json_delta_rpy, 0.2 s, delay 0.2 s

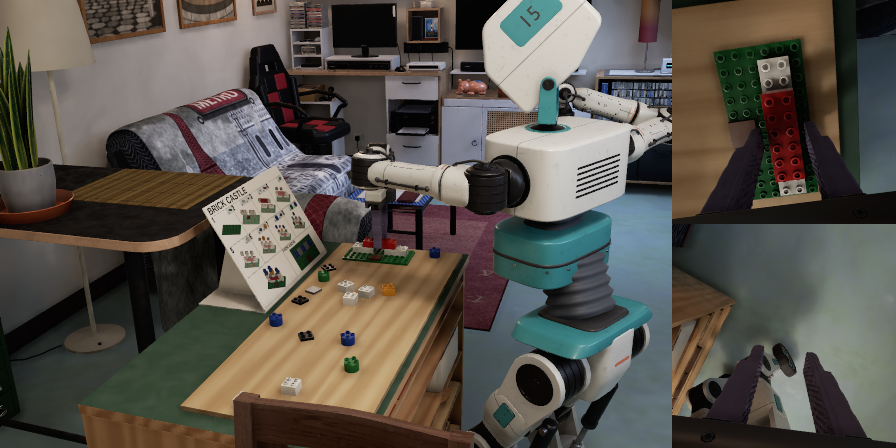R 280 -370 194, 0 0 -100, -63 -78 0, 44. L 561 77 56, 0 0 -100, 52 -86 0, 44. Base. Camera -897 1406 803, 74 -59 -33, -64 -77 -4

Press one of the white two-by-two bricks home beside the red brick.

{"left": {"position": {"x": -1.6, "y": 4.1, "z": 9.6}, "rotation": {"roll": 0.0, "pitch": 0.3, "yaw": -0.3}}}
